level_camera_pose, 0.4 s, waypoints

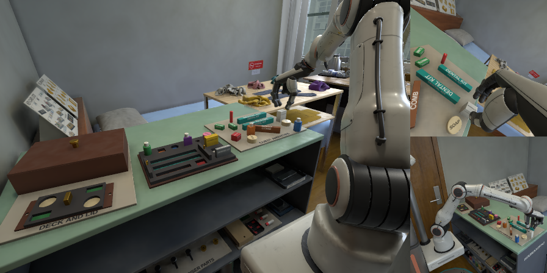R 360 325 976, -1 100 3, -50 -3 87, 35, tips 21 38 176, 34 94 178, 9 95 178, -14 57 94, -30 55 84. Base. Camera 419, -2 44 90, 100 5 0
R590581494499600503450497587035t500500500i500500500m500500500r500500500l500500500 B500500500

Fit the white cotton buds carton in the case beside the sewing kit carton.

R590585494499600503450497587032t500502500i500497500m500497500
